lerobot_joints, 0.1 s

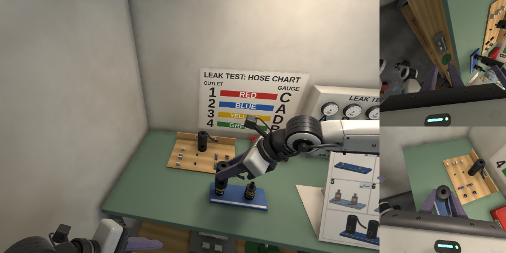R joints 108 67 -122 119 -100 38 -164, 499 -214 128, 45 38 -81, 64 -77 0, 41. L joints 2 14 -21 130 41 -94 87, 354 26 47, 20 -60 -78, 68 -49 55, 35. Torso joints 385. Base. Camera 155 -20 553, 80 -19 -56, -23 -97 0
{"right_j1.pos": 108.2, "right_j2.pos": 66.8, "right_j3.pos": -121.8, "right_j4.pos": 118.7, "right_j5.pos": -100.4, "right_j6.pos": 38.3, "right_j7.pos": -164.2, "right_grip.pos": 32, "left_j1.pos": 2.3, "left_j2.pos": 13.6, "left_j3.pos": -21.2, "left_j4.pos": 129.8, "left_j5.pos": 40.7, "left_j6.pos": -93.6, "left_j7.pos": 87.5, "left_grip.pos": 27, "t1.pos": 385.0, "forward.pos": 0.0, "left.pos": 0.0, "turn_left.pos": 0.0}

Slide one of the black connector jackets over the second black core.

{"right_j1.pos": 108.3, "right_j2.pos": 66.7, "right_j3.pos": -121.6, "right_j4.pos": 118.4, "right_j5.pos": -99.3, "right_j6.pos": 38.6, "right_j7.pos": -164.8, "right_grip.pos": 25, "left_j1.pos": 2.4, "left_j2.pos": 13.6, "left_j3.pos": -21.1, "left_j4.pos": 129.9, "left_j5.pos": 40.7, "left_j6.pos": -93.7, "left_j7.pos": 87.5, "left_grip.pos": 27, "t1.pos": 384.8, "forward.pos": 0.0, "left.pos": 0.0, "turn_left.pos": 0.0}
